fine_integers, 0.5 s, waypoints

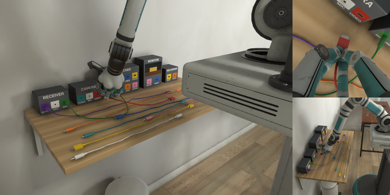R 639 150 981, 53 -3 -84, -27 -95 -14, 4, tips 0 -7 146, 0 2 144, 7 10 146, -3 11 145, -9 -4 145. Base. Camera -161 588 1336, 71 -59 -38, -63 -77 1
63931,14998,98083,-29211,4706,-8538,414,0,-692,14578,-9,229,14391,673,983,14593,-325,1091,14476,-919,-352,14516,0,0,0

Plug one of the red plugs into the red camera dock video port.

65883,14489,97613,-27207,6526,-9922,4944,0,2934,11141,-4172,1384,9061,-2035,-2852,9228,2003,-2816,9415,3365,1109,9345,6,3,1
